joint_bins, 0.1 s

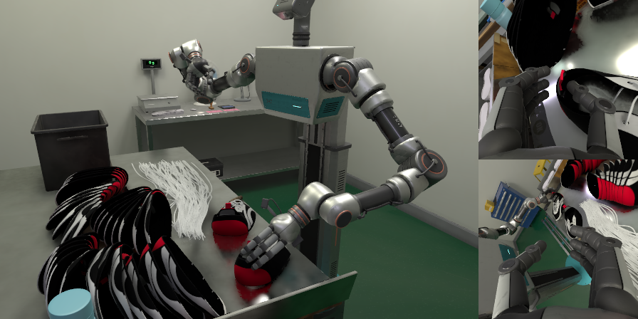R joints 11 65 16 134 -66 76 -69, 350 -230 441, 25 78 -57, 55 -60 -58, 38, tips 0 -29 145, 23 27 147, 0 27 147, -23 27 147. L joints -4 49 -8 98 -125 30 -137, 581 381 76, 79 -22 -57, -55 -67 -51, 28, tips 0 24 145, 23 -21 147, 0 -22 147, -23 -22 147. Torso joints 731. Base. Camera 1072 1010 611, -55 -77 -32, -81 59 -1

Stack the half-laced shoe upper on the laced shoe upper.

128 128 128 128 128 128 128 77 128 128 128 128 128 128 128 128 128 128 128 128 127 129 130 130 128 129 130 60 128 128 128 128 127 128 128 128 128 128 128 128 128 128 128 128
